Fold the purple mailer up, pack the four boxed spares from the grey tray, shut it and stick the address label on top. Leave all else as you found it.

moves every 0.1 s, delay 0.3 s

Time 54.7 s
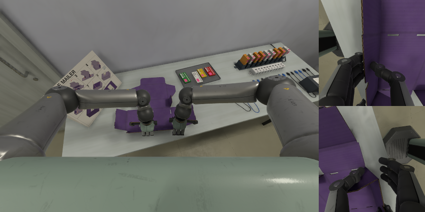C560 R527685318500600500495500400039t500472644i523527646m500529646r477529646e592582312 L483686316500600501500499600000t500504639i523489646m500490645r477492646e413593310 E500560

Rt500498500
Rt500498500
R499499499i500501500r500501500
R500490499t500498500i500502500m500501500
R500479499t500499500i500501500m500500501
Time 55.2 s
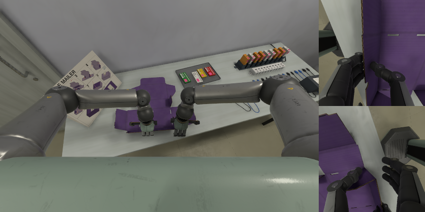C560 R528684318500600500495500400049t500466645i523532647m500533646r477533646e593581311 L483686316500600501500499600000t500504639i523489646m500490645r477492646e413593310 E500560

R500473499e503481506
R497473500t500501500i500498500m500499500r500499500e498474511
R483481511t500503499e482481515
R467491522t500501500m500498499e465487519
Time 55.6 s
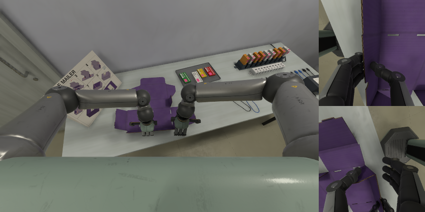C560 R528676317500600500495500400051t500465645i523533647m500533647r477533646e594577313 L482686316500600501500499600000t500504639i523489646m500490646r477492646e413593310 E500560

R459496528499501500500t500502500e456492518
R457498529t500506499i500496499m500496499r500497499e456497514 Lt500482490i500518492m500515493
R461505526499500500500t500502500i500498499m500498500r500498500e458504509
R468515521t500504499i500497499r500498500e461509505
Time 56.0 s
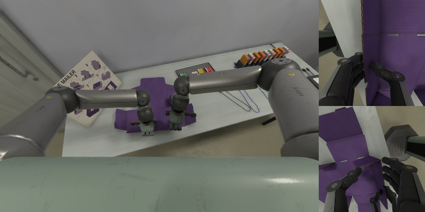C560 R514671327500600499494499400047t500467645i523532647m500531646r477533646e582570320 L483686316500600501500499600000t500504639i523489646m500490646r477492646e413593310 E500560

R481527512t500499501i500500501r500499501
R493536504i500501501
R499542500
R501542499 L500501499500501500500
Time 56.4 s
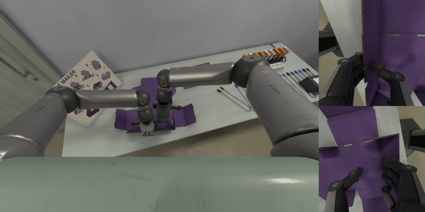C560 R502680335500600497494497400043t500469644i523529646m500530646r477530646e566573322 L483686316500600501501499600000t500504640i523489646m500490646r477492646e414593310 E500560

R501529499 L495499501500503500500e497492503
R501516499 L491496503500505500500t500484491i500517492e494484507
R500509499 L493496501500504500500t500489495i500513494m500511495r500511495e495485507
R501509497 L497496498t500493497i500509496m500507497r500508496e498490505
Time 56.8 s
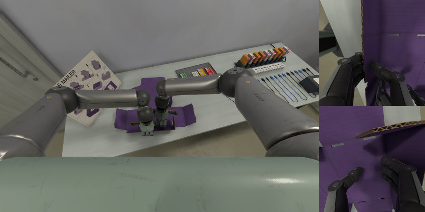C560 R502694335500600497494498400044t500468645i523530647m500530646r477530647e561583319 L482686316500600501502499600000t500504640i523489646m500490646r477492646e413591310 E500560

R502509497 L499496495t500497499i500504499m500503499r500503499e499494503
Rt500498501 L499496493499501500500t500499499i500501500m500500499r500499500
L499494492t500499499i500499500m500499500
Ri500499500 L500491492t500496498i500501500m500501500r500501500e500492504
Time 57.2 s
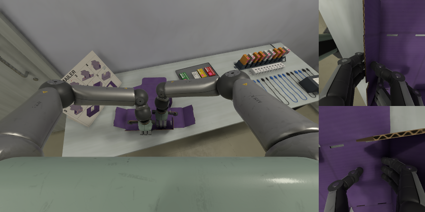C560 R502695336500600499494499400042t500470644i523531646m500530646r477530646e561584319 L480686317500600501505499600000t500507642i523489647m500490646r477492646e412587313 E500560

Rt500497501 L501484492t500497498i500500499m500501500r500500499e501483509
L501478492i500500499m500500499e502476512
R502509497 L498474492t500501498i500496499m500496499r500496499e499471512
L494474493t500503501i500499500m500498500e496472509
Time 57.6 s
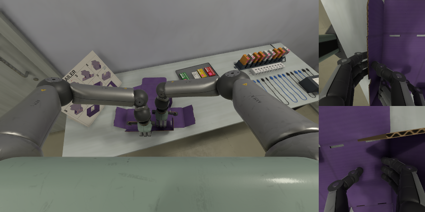C560 R502695336500600499494499400043t500469644i523530646m500530646r477530646e561584319 L480682314500600501506499600001t500507642i523487647m500489646r477491647e412583315 E500560

Rm500501501 L485482492t500510503i500496500m500495501r500493501e487480502
Rt500496502 L476492490t500509504i500498500m500497501
L470498488t500512504i500495501m500494501r500494501
Ri500499501 L469500488t500507502i500498500m500497500r500498500
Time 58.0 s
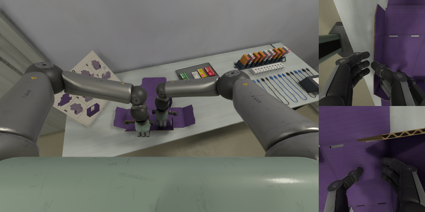C560 R502695336500600499494499400043t500469644i523530646m500529646r477530646e561584319 L475672310500600501506499600007t500511642i523485646m500486646r477486646e409572318 E500560

L469500487t500508501i500496500m500495500r500495500
L469501487t500503500i500499500m500499500r500499500
Rm500502501 L472507489t500505500i500496500m500496500r500495500
Rt500495502r500500501 L477513490t500507500i500493500m500493500r500493500
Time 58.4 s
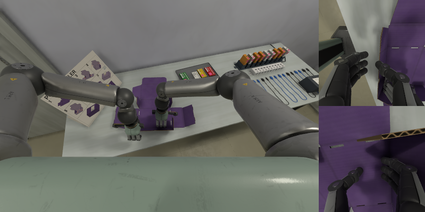C560 R502695336500600499494499400043t500469645i523530647m500529646r477530646e561584320 L461672305500600501506499600021t500520645i523482646m500481646r477482647e396571312 E500560

L485510492t500510500i500490500m500490500r500490500
L495504497t500509500i500491500m500491500r500491500
hold
hold
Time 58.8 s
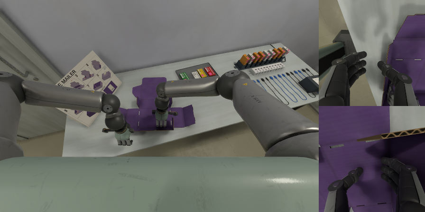C560 R502695336500600499494499400043t500469645i523530647m500529647r477530647e562583320 L453675302500600501506499600033t500526645i523476646m500475646r477476647e387572305 E500560

Rt500494501m500503500
L500499500
R502506497 L500502499502499500500
R502498497 L499510496505497500500
R499494504499498500500i500501500m500500501 L498516492508496500500
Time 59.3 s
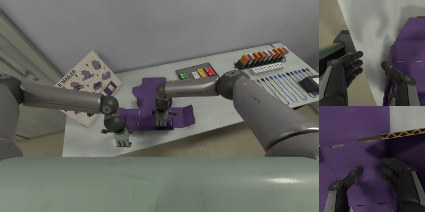C560 R502695336500600499494499400043t500469645i523530647m500530647r477530647e561583320 L453676302500600501506499600044t500531645i523470647m500470646r477470647e387572305 E500560

R490494519500493500500t500497501m500499500r500501500 L498518491509495500500
R486499522500492500500t500502499 L499518492510496500500
R492505511500495500500t500504499m500498499r500500499 L498518496511497500500
R499508502 L499518501511498500500e495512490
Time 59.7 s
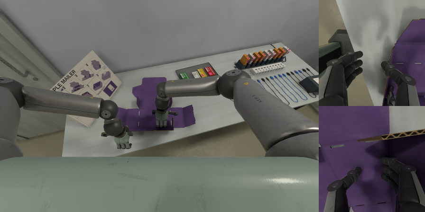C560 R501694337500600498497498400050t500464646i523530647m500532647r477530647e559582319 L452681299500600509502491600044t500532645i523470647m500470646r477470647e385577301 E500560

R502508499 L500516507512499500500e496507493
R502509498t500502500 L500509513510499500500e497503495
L499498521505500500500
Rt500502500i500499500 L499491526
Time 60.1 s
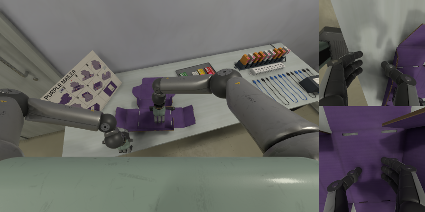C560 R498695343500600499503499400045t500467645i523530647m500530646r477530646e555583320 L452690301499596527497473596044t500532645i523470647m500470646r477470647e385583298 E500560

R502509497t500506499i500497500m500498500r500497500 L501489526499500500500
Rt500509499i500495500m500496500r500496500 L506490524497500500500t500501500i500499500m500499500r500499500
R502509497t500510498m500495499r500495499 L511490524495500500500t500502501
Ri500495499 L516491522493500500500
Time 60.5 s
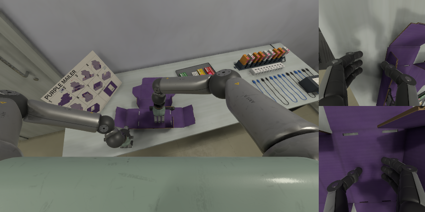C560 R498695344500600499503499400045t500467645i523531646m500530646r477531646e554583320 L451687310499595530497470595044t500531645i523470647m500470646r477470647e384581299 E500560

Rt500508499r500496500 L520493521493500500500
Rt500504500i500496500m500500501 L523497519492500500500t500501500i500501500m500501500r500501500e526496521
Rt500502501m500501501r500500501 L525500517490500500500
Rt500500501i500499501m500502501r500501501 L524501514489500499500t500497500i500503500m500503500r500503500
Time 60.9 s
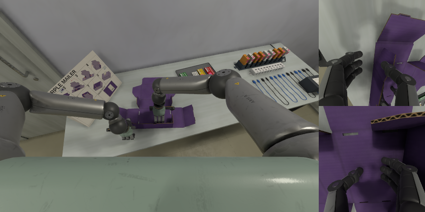C560 R498696344500600499503499400037t500472643i523531646m500526645r477527645e554583320 L457684320499598522497478598045t500531645i523469647m500469646r477469647e391578305 E500560

Rm500503501 L521502510490500499500t500497500i500501500m500501500r500501500
Rt500499501i500500501 L518502506491500500500t500489498i500505499m500504499r500505499
Rt500498501r500502501 L514501502494500500500t500478493i500511498m500511498r500511498
L512501500496500500500t500469487i500517496m500517496r500518495
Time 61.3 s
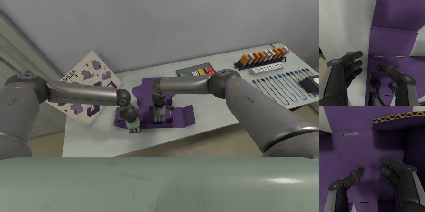C560 R498695344500600499503499400036t500472644i523529646m500526646r477527646e554583320 L466685326500600507496493600042t500530645i523471647m500471646r477471647e401578312 E500560

L510500498i500517495m500517495r500517495
Rm500504501 L508499498t500480491i500518495m500518495r500519495
L507499498t500491498m500513497
Rt500497501 Lt500496500i500506499m500506499r500506499
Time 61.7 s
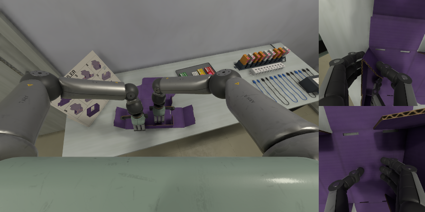C560 R498695344500600499503499400036t500472644i523529646m500526646r477527646e554583320 L471685325500600500497500600006t500506637i523483644m500483644r477483644e407579314 E500560

L504499501t500499500i500499500m500499500r500499500
L501500503t500498498r500499499
L497500504t500499498i500499499m500499499r500499499
L493500505t500498498i500502499m500501499r500501499
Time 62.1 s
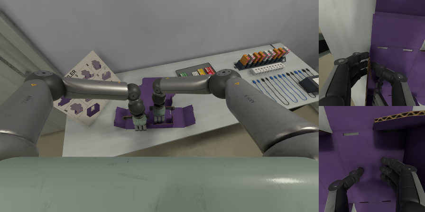C560 R498696344500600499503499400037t500472644i523529646m500526646r477527646e554583320 L472685325500600500497500600003t500506638i523486644m500485644r477485644e408579315 E500560

L489500505t500499499i500501499
L486500505t500502499i500499499m500499499r500499499
L483499504t500508501i500495500m500495500r500495500
Ri500501501 L482499503t500519505i500491501m500491501r500491501
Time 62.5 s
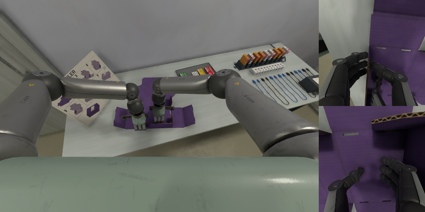C560 R497695344500600499503499400037t500471644i523529646m500526646r477527646e553583320 L469685326500600500497500600006t500506637i523482644m500482644r477481644e405579314 E500560

L482500502t500524507i500491502m500490501r500491501
L485500499t500515506i500496502m500493502
L488500496t500511503i500495501m500493501r500492501
L492498495t500506502i500495501m500496501r500492501
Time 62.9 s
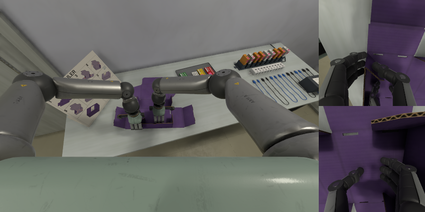C560 R498695344500600499503499400038t500471644i523529646m500526646r477527646e554583320 L462685328500600500496500600029t500519641i523475645m500473645r477472645e400577312 E500560

L494494494t500507501i500493500m500496500r500491501
L496488495i500495500r500497500
L499481497t500505500m500498500
L501476499t500503500i500499500m500501500r500503500e496485503
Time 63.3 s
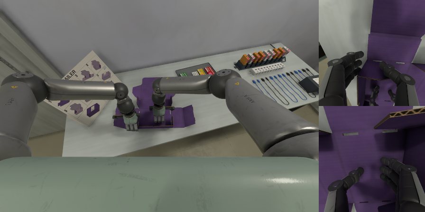C560 R498695344500600499503499400038t500471644i523529646m500526646r477527646e554583320 L458684326500600500497500600046t500530644i523469646m500467646r477463647e396576309 E500560

L501472501r500504500e497482504
L501475510499492500500t500497500i500503500m500503500r500499500
L500483528499476500500t500500501i500500501m500500501r500501500
L499490542500464500500t500492499i500504500m500504500r500504500
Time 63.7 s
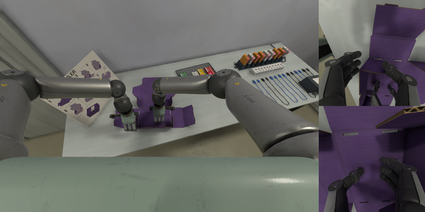C560 R498695344500600499503499400038t500471644i523529646m500526646r477527646e554583320 L458676325500600501497499600051t500534645i523467646m500466646r477462647e393570310 E500560

L499492547500459500500t500499500i500501500m500501500r500501500
L501494545499459501500t500496500i500504500m500504500r500504500
L502496545499459501500t500496500i500505500m500505500r500506500
L504499543499459501500i500508500m500508500r500509500
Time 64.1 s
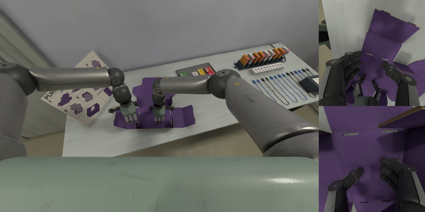C560 R498696344500600499503499400038t500471644i523529646m500526646r477527646e554583320 L457669338501600500458500591046t500531645i523469647m500468647r477465647e396569312 E500560

L505502540499460501500t500496500i500505500m500505500r500511500
L507505540499459502500t500496500i500505500m500505500r500511500
L508507539498459502500t500496500i500505500m500505500r500505500
L507506531498467501500t500496500i500505500m500505500r500505500
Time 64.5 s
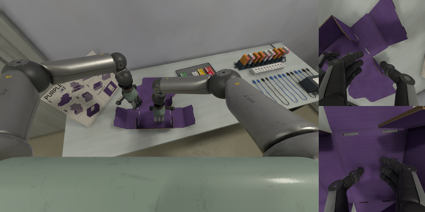C560 R498696343500600499503499400038t500471644i523529646m500526646r477527646e554583320 L459668360500600498409501542035t500527645i523475646m500475647r477473647e407571317 E500560

L503503514499483501500t500496500m500504500
Lt500495499i500502499m500502499r500504499
L499499500t500500501i500501500m500501500r500501500
Lt500499500r500501500
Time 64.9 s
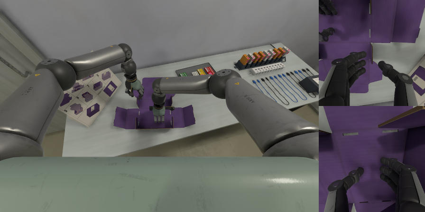C560 R497696343500600499503499400038t500471644i523529646m500527646r477527646e554583319 L461670372501600494400500498027t500523644i523480646m500479647r477479647e421573321 E500560

Lt500493498i500504499m500504499r500504499
Lt500499500i500500501m500500501r500500501
Li500499500r500499500
L500500500m500499501
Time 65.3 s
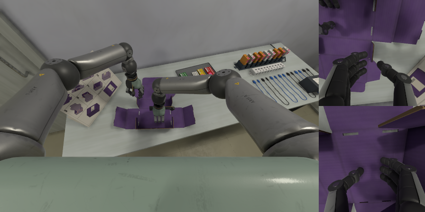C560 R498696343500600499503499400038t500471644i523529646m500527646r477527646e554583320 L461670373500600494400500496024t500522645i523481646m500481646r477481646e421573321 E500560

Li500499500
L501500500
hold
hold
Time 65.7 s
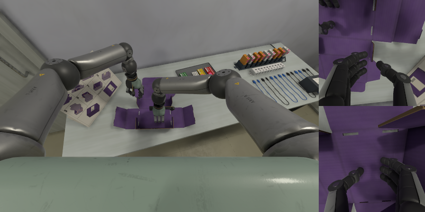C560 R498696343500600499503499400038t500471644i523529646m500527646r477527646e554583319 L461670373500600495400500497022t500520645i523481646m500481647r477481646e422573321 E500560

L501514499i500501500r500501500
L502528498501501500500t500499500
L503533498t500498500m500503499
L503531499t500499500i500501500
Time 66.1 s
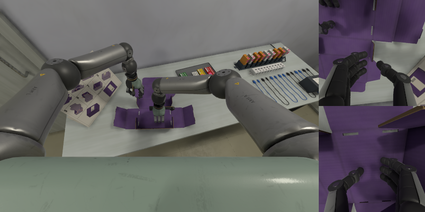C560 R498696343500600499503499400038t500471644i523529646m500527646r477527646e554583320 L461673373500600495400500497022t500520645i523481646m500481647r477481646e423575321 E500560

L502522498t500497500i500503500m500504499r500503500
L501512499t500496499
Lt500500501i500501500m500500501r500501500
L500501499t500499500m500500501
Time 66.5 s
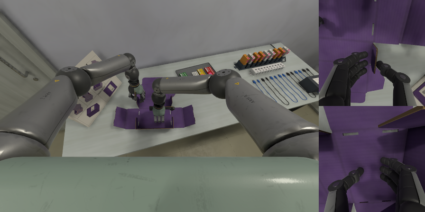C560 R497696343500600499503499400038t500471644i523529646m500527646r477527646e554583319 L462686372500600495400500497018t500519645i523482646m500484646r477482646e429581319 E500560

Lt500495498i500503499m500503499r500503499
Lt500499500i500501500m500502500r500501500
Lt500497500i500504500m500503499r500504500
Lt500497500i500501500r500501500
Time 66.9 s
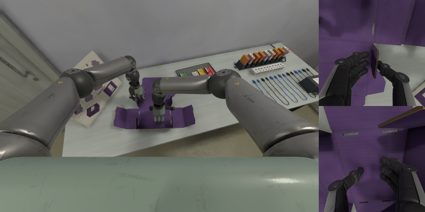C560 R498696343500600499503499400038t500471644i523529646m500527646r477527646e554583319 L462687373500600495400500497013t500516644i523485646m500485646r477485646e429582319 E500560

Lt500490496i500505498m500506498r500505498
Lt500485493i500507497m500508497r500507497
Lt500487495m500508498
Lt500492497
Lt500495498
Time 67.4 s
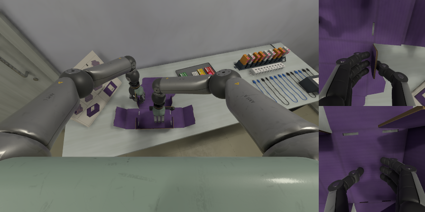C560 R498696343500600499503499400038t500471644i523529646m500527646r477527646e554583319 L462687373500600495400500497004t500511643i523488645m500489645r477488645e429582319 E500560

Lt500494497i500504499m500506498r500504499
Lt500492497i500505499m500507498r500505499
hold
L500499499
L500497497501500500500t500491496m500507497
L500495494502500500500i500505499m500508497r500505499e487496500
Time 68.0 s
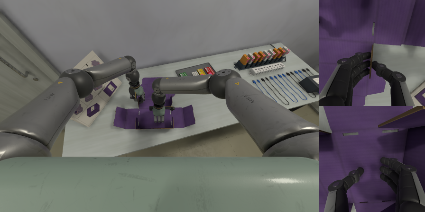C560 R498696343500600499503499400038t500471644i523529646m500527646r477527646e554583319 L462687373500600495400500497000t500507642i523491645m500491646r477491645e429582319 E500560

L500493490504500500500i500506498
L501491486505500500500
L501491482505500500500
L501491479506500500500t500489495r500505498
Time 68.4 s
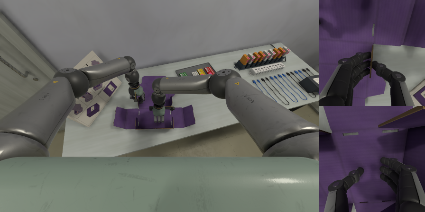C560 R497695343500600499503499400038t500471644i523529646m500527646r477527646e554583319 L462685371500600499400500497000t500508643i523491646m500491646r477491645e422581318 E500560

L502493477507500500500
L503495475507501500500
L503499475506501500500t500488494i500507497r500502499
L503503476506500501500
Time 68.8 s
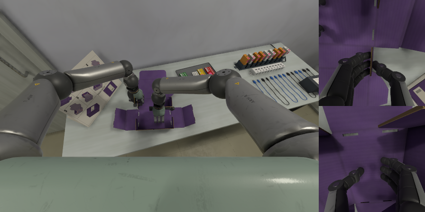C560 R497695343500600498504498400038t500472643i523529646m500528646r477529646e554583319 L462682363500600509400500497000t500508643i523491646m500492646r477493645e410580314 E500560

L503507476506500501500
L502509478505501500500
L502511480504501500500
L502512484503501500500i500509496r500501500
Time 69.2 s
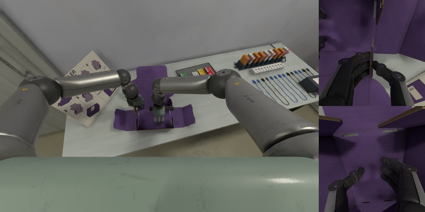C560 R497696343500600498504498400038t500472643i523530646m500528646r477529646e554583320 L463683355499598520400500497000t500508643i523490646m500492646r477493644e402582310 E500560

L502509489502501500500e499503498
hold
hold
hold
